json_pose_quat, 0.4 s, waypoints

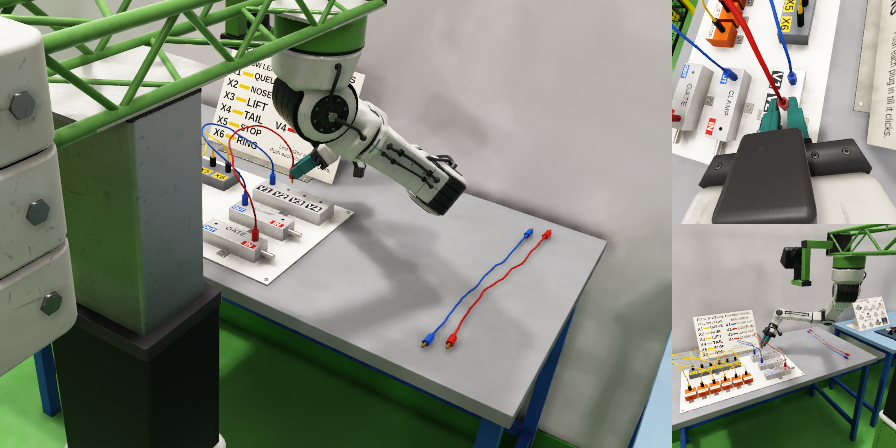R 755 281 951, -27 67 -69, 94 33 -4, 14. Base. Camera -638 -563 1813, 75 39 -53, 50 -86 8
{"arm": {"position": [0.755, 0.281, 0.951], "rotation": [0.331, -0.539, -0.746, -0.210], "gripper": 0.014}, "base": [0.000, 0.000, 0.000]}

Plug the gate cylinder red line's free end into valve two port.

{"arm": {"position": [0.754, 0.283, 0.950], "gripper": 0.000}}
